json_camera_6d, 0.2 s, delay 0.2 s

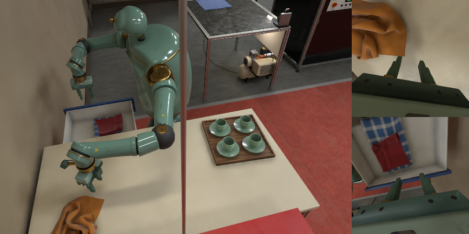R -508 -116 1414, 2 73 69, -97 17 -15, 48. L -325 271 1006, 3 71 70, 27 -68 68, 45. Base. Camera 1774, -2 -72 -69
{"right": {"position": [-0.508, -0.116, 1.414], "rotation": [0.225, 0.665, -0.713, -0.974, 0.169, -0.150], "gripper": 0.048}, "left": {"position": [-0.325, 0.271, 1.006], "rotation": [-0.962, -0.174, 0.211, 0.272, -0.681, 0.680], "gripper": 0.045}, "base": [0.000, 0.000, 0.000]}

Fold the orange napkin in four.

{"right": {"position": [-0.534, -0.135, 1.414], "rotation": [0.225, 0.666, -0.711, -0.974, 0.169, -0.150], "gripper": 0.048}, "left": {"position": [-0.327, 0.306, 0.972], "rotation": [-0.986, -0.097, 0.138, 0.166, -0.688, 0.707], "gripper": 0.045}, "base": [0.000, 0.000, 0.000]}
